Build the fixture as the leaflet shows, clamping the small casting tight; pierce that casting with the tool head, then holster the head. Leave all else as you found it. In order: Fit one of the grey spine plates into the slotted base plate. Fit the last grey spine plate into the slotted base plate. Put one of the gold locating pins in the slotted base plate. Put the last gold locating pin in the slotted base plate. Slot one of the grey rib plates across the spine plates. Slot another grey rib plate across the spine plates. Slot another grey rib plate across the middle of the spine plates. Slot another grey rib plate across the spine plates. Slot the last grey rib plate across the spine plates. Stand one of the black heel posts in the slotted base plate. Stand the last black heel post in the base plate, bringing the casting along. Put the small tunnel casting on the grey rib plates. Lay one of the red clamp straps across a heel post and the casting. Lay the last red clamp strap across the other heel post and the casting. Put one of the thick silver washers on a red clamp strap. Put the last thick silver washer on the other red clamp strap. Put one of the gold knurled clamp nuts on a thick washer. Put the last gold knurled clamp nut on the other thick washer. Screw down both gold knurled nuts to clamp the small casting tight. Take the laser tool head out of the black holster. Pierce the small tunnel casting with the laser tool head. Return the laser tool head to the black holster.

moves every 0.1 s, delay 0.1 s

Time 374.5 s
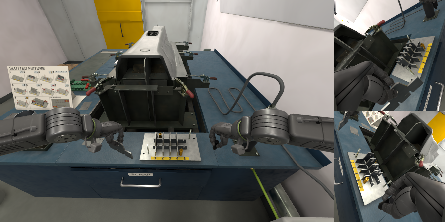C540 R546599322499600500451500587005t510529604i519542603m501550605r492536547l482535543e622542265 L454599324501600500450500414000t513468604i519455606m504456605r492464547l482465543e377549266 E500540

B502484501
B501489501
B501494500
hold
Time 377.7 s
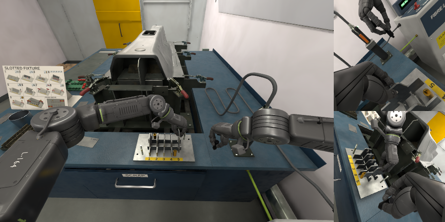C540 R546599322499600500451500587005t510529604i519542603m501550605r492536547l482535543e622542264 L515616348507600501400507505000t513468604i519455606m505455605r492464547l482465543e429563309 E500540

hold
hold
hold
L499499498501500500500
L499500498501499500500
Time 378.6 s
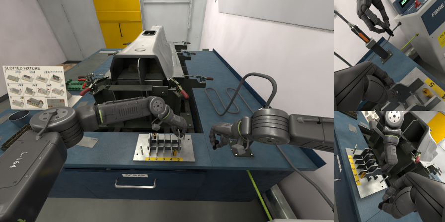C540 R546599322499600500451500587005t510529604i519542603m501550605r492536547l482535543e622542264 L515618347507600503400506504000t513468604i519455606m505455605r492464547l482465543e428563309 E500540

L499505499
L499505499
L499506499
L499506499
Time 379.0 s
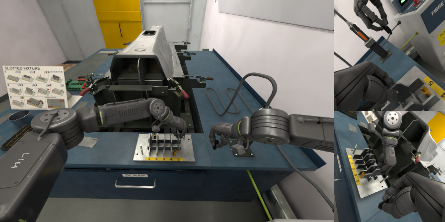C540 R546599322499600500451500587005t510529604i519542603m501550605r492536547l482535543e622542264 L515620348507600503400506504000t513468604i519455606m505455605r492464547l482465543e428565309 E500540

L499505499
L499505498
L499505498
L499505498
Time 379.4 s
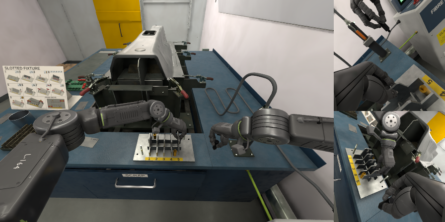C540 R546599322499600500451500587005t510529604i519542603m501550605r492536547l482535543e622542264 L515622347507600503400506504000t513468604i519455606m505455605r492464547l482465543e428566309 E500540

L499505499
L500506499
L500506499
L499505499
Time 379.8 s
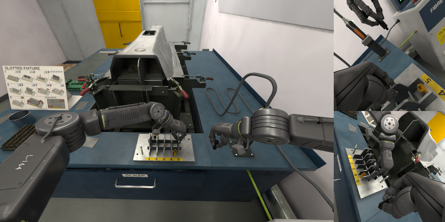C540 R546599322499600500451500587005t510529604i519542603m501550605r492536547l482535543e622542264 L515625347507600503400506504000t513468604i519455606m505455605r492464547l482465543e429568309 E500540

L499504499
hold
hold
hold
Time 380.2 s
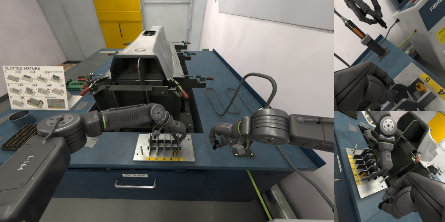C540 R546599322499600500451500587005t510529604i519542603m501550605r492536547l482535543e622542265 L515626348507600503400507504000t513468604i519455606m505455605r492464547l482465543e429568309 E500540

L499499499
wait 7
Lt502485494i498509496
Lt501493497i499504498m500503498
Lt500501500i500499500m500499500
hold
Lt500501500i500498500m500498500
Lt500502500i500498500m500498500
Lt500503500i500497500m500497500
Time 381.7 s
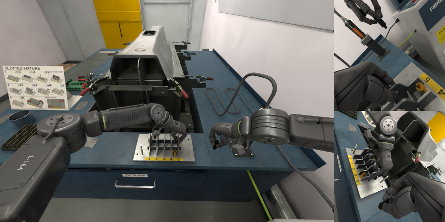C540 R546599322499600500451500587005t510529604i519542603m501550605r492536547l482535543e622542265 L515626347507600503400506504004t512470604i519453606m505453606r492464547l482465543e429568309 E500540

Lt500505500i500494500m500495500r500502502l500501501
Lt500503500i500495500r500502505l500502505
Lt500501500r500502505l500501503
Li500499500r500500503l500501502
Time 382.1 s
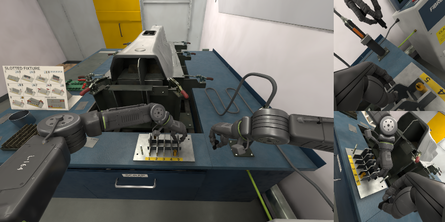C540 R546599322499600500451500587005t510529604i519542603m501550605r492536547l482535543e622542265 L515626347507600503400506504013t512474604i519448606m505448606r492466550l482467546e429568309 E500540

Lr500500502l501501502
Lr500500502l501501503
hold
Lr500500502
Ll500500501
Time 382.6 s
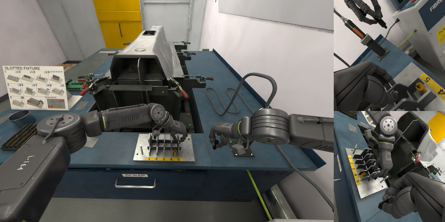C540 R546599322499600500451500587005t510529604i519542603m501550605r492536547l482535543e622542265 L515626347507600503400506504013t512474604i519447606m505448606r492467555l482468549e429568309 E500540

hold
L499496499
L499484499
R498500502 L497471498500499500500
R492501516499501500500 L489461495500495500500
R484504532498502500500 L479459491500489500500
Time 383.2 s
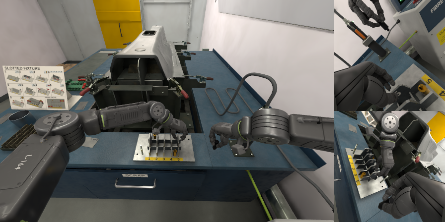C540 R545599323499600500451500587005t510529604i519542603m501550605r492536547l482535543e621541266 L515620347506600503400506503013t512474604i519447606m505448606r492467555l482468550e426564309 E500540

R477506548497504499500 L467467487499483501500e460468488
R473507557496505499500e460487554 L458479484498479501500e455470483
R471507561496505500500e455490553 L453486481498477501500e454473478
R471509561497505500500e453495549 L452489480498476500500e454477475
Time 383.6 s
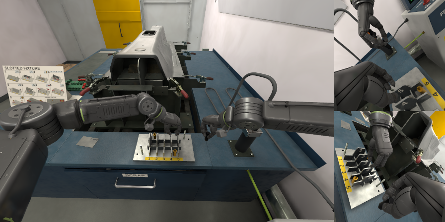C540 R539601339500600495455504589005t510529603i519542603m501550605r492536547l482535543e609537283 L504609343505600504402505483013t512474604i519447606m505448606r492467555l482468550e412554304 E500540

R474515555498504500500e456505543 L453489479498476501500
R479522545499503500500e462511535 L453490480498476501500
R487532529e473517525 L453490480498476501500
R493539514500502500500e484520516 L453490480498476501500
